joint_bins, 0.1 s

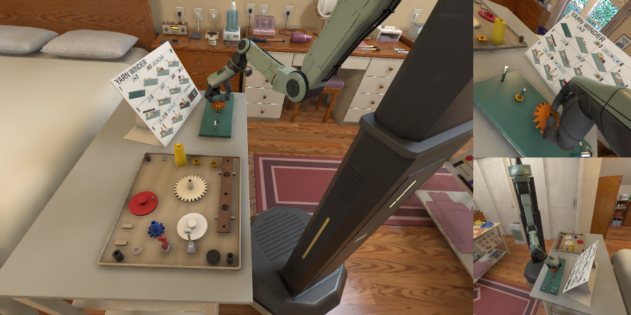R joints -4 15 82 36 -84 -71, 577 163 68, 0 2 -100, 26 97 2, 6, tips 22 38 129, 24 72 131, 8 54 76, -13 52 67. Torso joints 713. Base. Camera -282 526 630, 62 -35 -70, -45 -89 5

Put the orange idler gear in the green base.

128 128 125 128 130 126 0 128 128 128 128 128 128 128 128 128 128 128 128 128 128 128 128
